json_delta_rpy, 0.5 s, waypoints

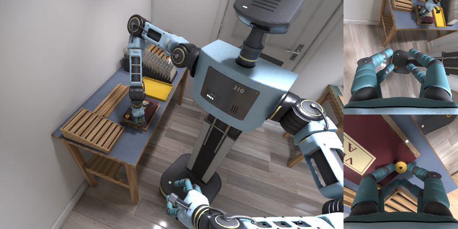R 217 -389 862, 0 0 -100, 36 93 0, 18, tips 18 -17 131, 19 17 131, -19 7 127, -19 -7 127. L 453 80 1113, -24 -63 -74, -90 -14 41, 31, tips 19 24 131, 19 -23 131, -19 -23 131, -19 23 131. Base. Camera 638 140 1667, -56 -39 -73, -66 74 11

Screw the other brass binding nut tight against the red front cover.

{"right": {"position": {"x": -0.3, "y": 0.4, "z": 0.4}, "rotation": {"roll": 0.0, "pitch": 0.1, "yaw": 0.9}, "grip": 0.03, "thumb": {"thumb_x": 0.1, "thumb_y": 2.5, "thumb_z": -0.5}, "index": {"index_x": 0.0, "index_y": -3.1, "index_z": -1.0}, "ring": {"ring_x": 0.0, "ring_y": 1.0, "ring_z": 0.0}}, "left": {"position": {"x": 0.2, "y": 0.4, "z": -0.1}, "thumb": {"thumb_x": 0.0, "thumb_y": -0.1, "thumb_z": 0.0}, "index": {"index_x": 0.0, "index_y": -0.7, "index_z": 0.1}, "middle": {"middle_x": 0.0, "middle_y": 0.2, "middle_z": 0.0}, "ring": {"ring_x": 0.0, "ring_y": -0.1, "ring_z": 0.0}}, "base": {"forward": 0.0, "left": -0.1, "turn_left": 0.0}}
